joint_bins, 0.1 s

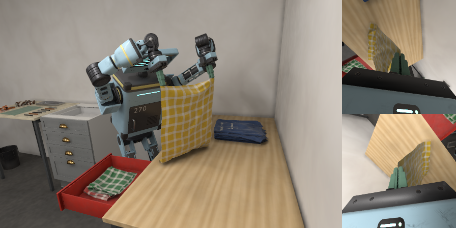R joints 145 24 -82 81 98 -104 -32, 532 -125 1296, 36 0 -93, -93 -1 -36, 1. L joints 149 36 -88 85 102 -102 -39, 532 210 1296, 36 0 -93, 93 1 36, 2. Torso joints 441. Base. Camera 1403 -677 1448, -79 54 -29, 57 82 -5

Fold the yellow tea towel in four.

125 128 127 128 123 133 125 0 125 127 127 126 123 132 126 0 128 128 128 128
